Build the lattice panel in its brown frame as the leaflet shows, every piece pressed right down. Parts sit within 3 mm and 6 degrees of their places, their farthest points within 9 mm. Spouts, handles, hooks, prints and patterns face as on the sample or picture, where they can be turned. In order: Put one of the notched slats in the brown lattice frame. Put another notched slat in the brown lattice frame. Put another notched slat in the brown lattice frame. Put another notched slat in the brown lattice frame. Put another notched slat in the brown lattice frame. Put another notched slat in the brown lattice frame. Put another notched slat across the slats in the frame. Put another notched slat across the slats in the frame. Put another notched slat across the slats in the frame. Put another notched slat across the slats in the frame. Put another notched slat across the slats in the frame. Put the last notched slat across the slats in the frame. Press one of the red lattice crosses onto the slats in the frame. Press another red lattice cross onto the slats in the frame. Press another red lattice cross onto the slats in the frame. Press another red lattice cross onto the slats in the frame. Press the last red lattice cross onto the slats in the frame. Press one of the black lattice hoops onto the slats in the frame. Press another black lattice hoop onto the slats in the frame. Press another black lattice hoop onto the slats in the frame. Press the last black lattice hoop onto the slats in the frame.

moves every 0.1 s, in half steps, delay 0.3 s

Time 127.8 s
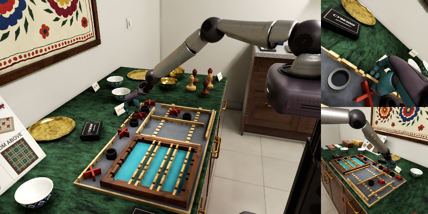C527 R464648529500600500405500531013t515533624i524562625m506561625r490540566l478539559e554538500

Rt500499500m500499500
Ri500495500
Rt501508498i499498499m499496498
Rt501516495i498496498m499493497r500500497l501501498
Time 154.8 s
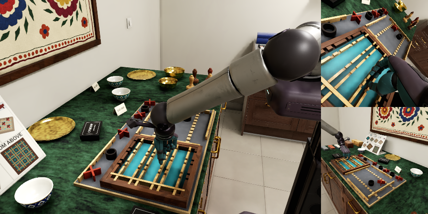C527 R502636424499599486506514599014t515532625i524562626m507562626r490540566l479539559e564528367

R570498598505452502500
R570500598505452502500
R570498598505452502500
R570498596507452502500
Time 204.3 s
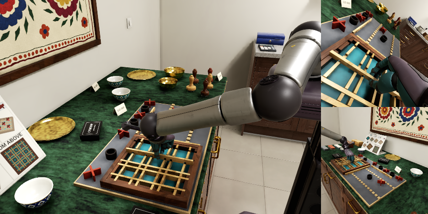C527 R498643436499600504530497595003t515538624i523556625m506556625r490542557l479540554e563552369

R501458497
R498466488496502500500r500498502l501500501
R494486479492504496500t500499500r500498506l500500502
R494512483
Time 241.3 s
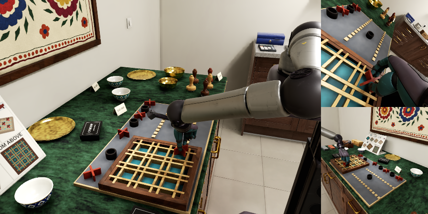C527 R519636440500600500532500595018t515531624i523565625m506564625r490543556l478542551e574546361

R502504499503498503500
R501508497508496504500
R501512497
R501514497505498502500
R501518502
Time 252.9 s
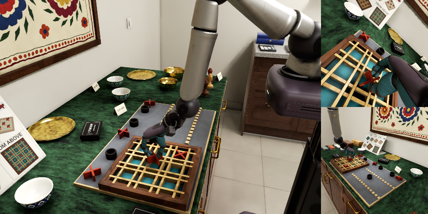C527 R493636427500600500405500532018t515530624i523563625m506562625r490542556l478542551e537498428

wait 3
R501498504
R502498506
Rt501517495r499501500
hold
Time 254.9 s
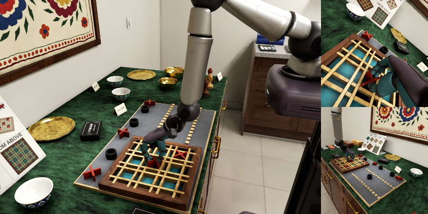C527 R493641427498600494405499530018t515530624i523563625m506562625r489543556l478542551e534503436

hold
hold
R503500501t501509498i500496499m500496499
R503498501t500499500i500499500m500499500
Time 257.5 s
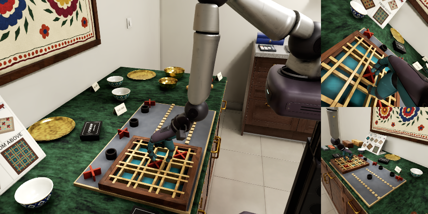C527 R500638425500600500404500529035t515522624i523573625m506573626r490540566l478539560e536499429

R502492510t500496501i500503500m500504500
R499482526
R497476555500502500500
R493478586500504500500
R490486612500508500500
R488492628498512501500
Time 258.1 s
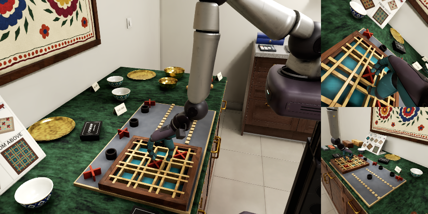C527 R500637426500600500404500529039t514520625i523573626m506574626r490540566l478539560e537498430

R487496637500514500500
R488498641500514500500
R488498641500514500500
R488498641500516500500
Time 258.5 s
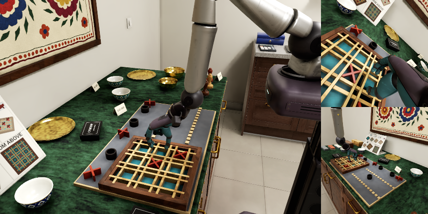C527 R498634440500600500405500532041t514519625i523574626m506575626r490540566l478539560e538496442

R488498641500516500500
R488498641500516500500
R488498641501514502500
R486498642501514502500
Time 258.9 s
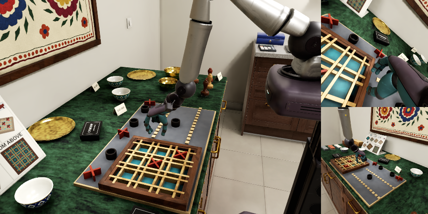C527 R495634466500600500409501540041t514519625i523574626m506575626r490540566l478539560e540496457

R486498642501516502500
R488498639500516500500
R488498639500516500500
R488498639500516500500
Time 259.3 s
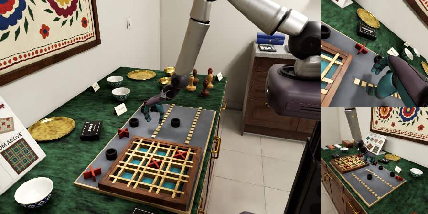C527 R493634490500600500412500548041t514519625i523574626m506575626r490540566l478539560e544498471

R488500639500516500500
R488498639501514502500
R488498639501514502500
R488498639503514501500
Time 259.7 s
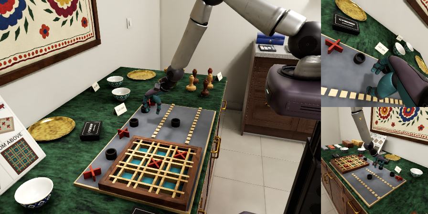C527 R490634513500600499417501556041t514519625i523574626m506575626r490540566l478539560e548503482

R486498635502514499500
R487500626502512499500
R490504610501510502500
R494510592501506502500
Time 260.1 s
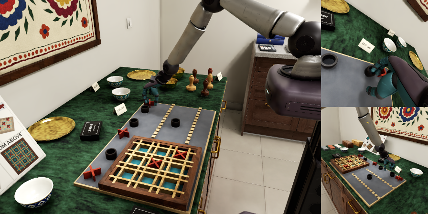C527 R488634537500600499422501563041t514519625i523574626m506575626r490540566l478539560e552510492

R495516568
R496518542
R499516522
hold
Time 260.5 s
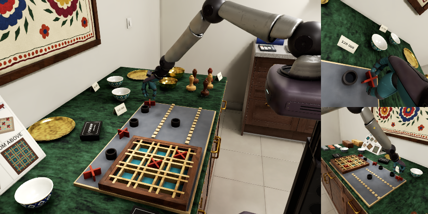C527 R486635557500600499426501568041t514519625i523574626m506575626r490540566l478539560e554521498

hold
hold
hold
hold
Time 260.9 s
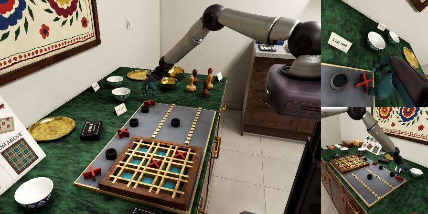C527 R485638563500600500426500568041t514519625i523574626m506575626r490540566l478539560e555527501

hold
R500500496
hold
hold
R503498497
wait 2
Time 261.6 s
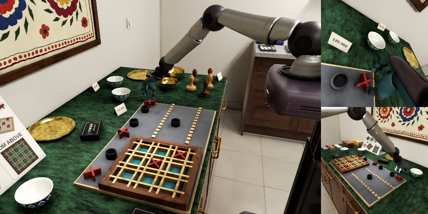C527 R485638562500600500426500568041t514519625i523574626m506575626r490540566l478539560e555527500

hold
R499514496t501508500i500494500m500494500
R498530494500498500500
R498540494i500494500m500494500
R499534496t500507500i500494500m500494500
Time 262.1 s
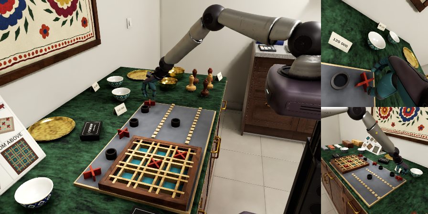C527 R485638562500600500426500568041t514519625i523574626m506575626r490540566l478539560e555527500

R501522497i500494500m500494500
Rt499505500i500494500m500494500
Rt500502499i500499499m500499499
Rt501510497i500496499m500497498r500500499l501500499
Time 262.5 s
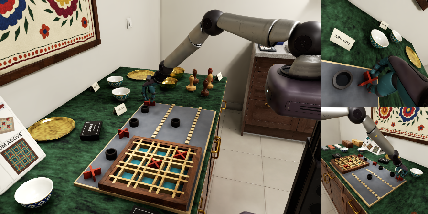C527 R485644562500600500426500567026t516527625i523567626m506568626r490540566l478539560e554532501

Rt502518494i499493497m500493496r500500497l501500497
R501498497t502522492i499490497m499490496
R501488497t502520493r500500497
R502474499r500500497l501501497
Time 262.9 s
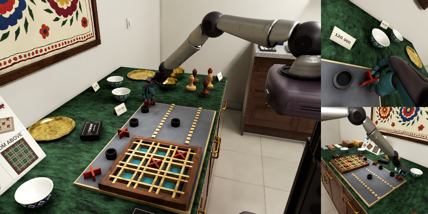C527 R484645562500600500426500567021t515529625i523565625m506565625r490540566l478539560e554533501

R502452499
R502436495r500500497
R500428472500498500500r500500497l500500498
R500434442
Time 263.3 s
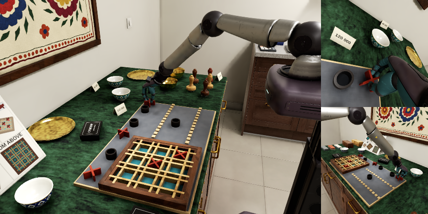C527 R484644562500600500426500567018t516531624i523564625m506565625r490540563l479539556e554532501

R497454405500492500500t501519494r500501497l500500498
R497472377500488500500
R497488360500486500500
R497494354500484500500r500501499l500501499
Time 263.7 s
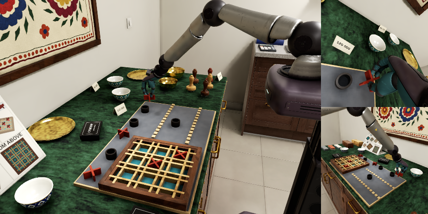C527 R484634558500600500425500567018t516531624i523564625m506565625r490540559l479540553e554521498

R497498354499482498500
R497498354499482498500
R497498354500482500500m500491497r500501499l500501499
R499500353500482500500
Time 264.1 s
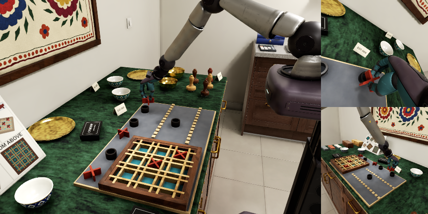C527 R484630536500600500421500561018t515531624i523564625m506565625r490541557l479540552e551508490

R499500353498482501500
R497498354498482501500
R497498354498482501500e475480428
R497498354500482500500e477480421
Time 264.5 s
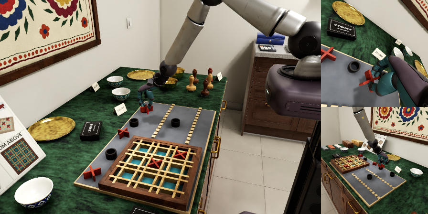C527 R483630512500600500415500552018t515532624i523564625m507565625r490542556l478542551e546502479

R497500354499482498500
R498500356499482498500
R497502360500484500500
R499506370500486500500
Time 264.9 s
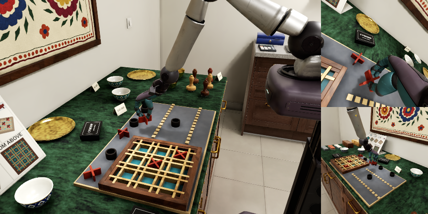C527 R482630487500600500410500543018t515532624i523564625m507565625r490542556l478542551e542498466

R500516391500490500500
R501526416500492500500
R502532448
R501530474
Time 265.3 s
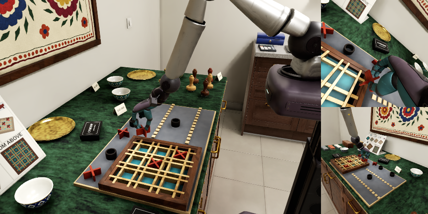C527 R481631463500600500406500534018t515532624i523564625m507565625r490542556l478542551e538496451

R503520490
hold
R502502499
hold
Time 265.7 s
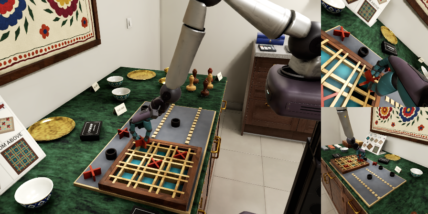C527 R481636452500600500405500531018t515532624i523564625m507565625r490542556l478542551e536500442

hold
hold
hold
hold
R503498503
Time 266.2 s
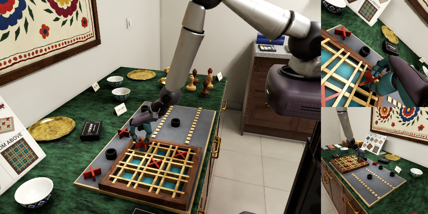C527 R481637451500600500405500531018t515532624i523564625m507565625r490542556l478542551e535501442

hold
R501498504
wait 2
R503498503
Rt503519493m499490496r499501499
R504500500500502500500
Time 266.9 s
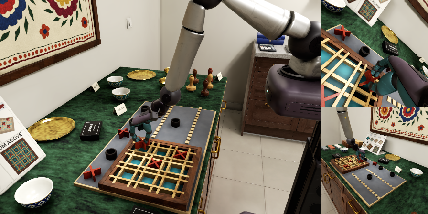C527 R481637452500600500405500531018t515532624i523564625m507565625r490542556l478542551e535501442

R506504500
R506508500500504500500
R507512502
R504514500
R503518501
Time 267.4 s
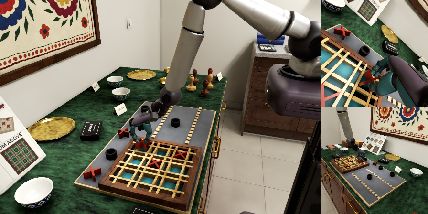C527 R481637452500600500405500532017t516532624i523564625m507565625r490543556l478542551e535501442

R503524501
R503530501
R504530500t501518494
hold
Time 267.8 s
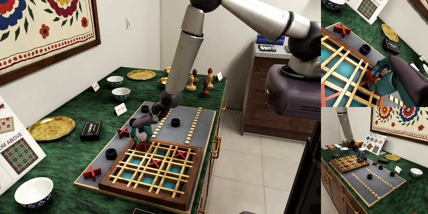C527 R481640452500600500406500533017t516532624i523564625m507565625r490543556l478542551e534504442

hold
hold
hold
R504502500t501514496i500493498m499493497
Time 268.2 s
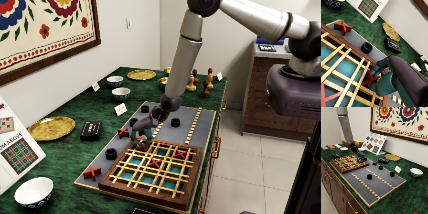C527 R481643452500600500405500533017t516532624i523563625m507565625r490543556l478542551e533507442

R504498500t500505499i500498499m500497499
R504494500t500499500i500501500m500501500
R504490500t500497500i500503500m500503500
R508476499t500495500i500505500m500505500
R514464497t500493500i500506500m499506500r500498504l500498504
R531470491m499503500r500499503l500499503
